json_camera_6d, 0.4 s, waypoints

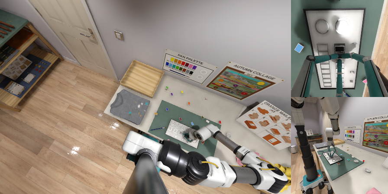R 372 351 1147, -10 31 94, -82 51 -26, 10, tips 0 -11 199, 11 8 199, -9 5 199. Base. Camera 2038, 0 -36 -93
{"arm": {"position": [0.372, 0.351, 1.147], "rotation": [0.559, 0.803, -0.206, -0.823, 0.508, -0.255], "gripper": 0.010, "thumb": [0.000, -0.011, 0.199], "index": [0.011, 0.008, 0.199], "middle": [-0.009, 0.005, 0.199]}, "base": [0.000, 0.000, 0.000]}

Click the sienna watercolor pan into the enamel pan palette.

{"arm": {"position": [0.405, 0.355, 1.122], "rotation": [0.514, 0.836, -0.192, -0.848, 0.461, -0.262], "gripper": 0.027, "thumb": [0.000, -0.019, 0.200], "index": [0.016, 0.010, 0.200], "middle": [-0.017, 0.010, 0.199]}, "base": [0.000, 0.000, 0.000]}
